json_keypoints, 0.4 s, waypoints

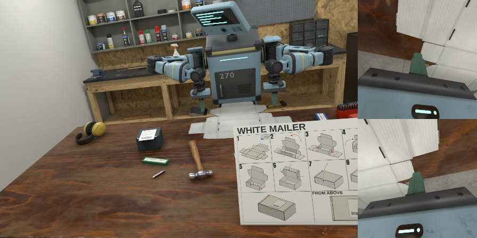R 414 -204 71, -1 0 -100, -1 -100 0, 0. L 417 201 72, 1 0 -100, 0 -100 0, 0. Base. Camera 1917 -20 633, -91 -20 -37, -16 98 -15
{"right": {"points": [415.4, -204.3, 191.4, 414.0, -193.8, 71.4, 413.8, -213.8, 71.4]}, "left": {"points": [415.7, 201.4, 191.6, 416.8, 191.2, 71.7, 416.7, 211.2, 71.6]}, "base": [0.0, 0.0, 0.000]}

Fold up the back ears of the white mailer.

{"right": {"points": [421.6, -205.6, 137.8, 420.3, -194.9, 17.9, 419.9, -215.1, 17.8]}, "left": {"points": [421.6, 202.1, 135.2, 422.5, 192.0, 15.2, 422.5, 212.0, 15.2]}, "base": [0.0, 0.1, 0.000]}
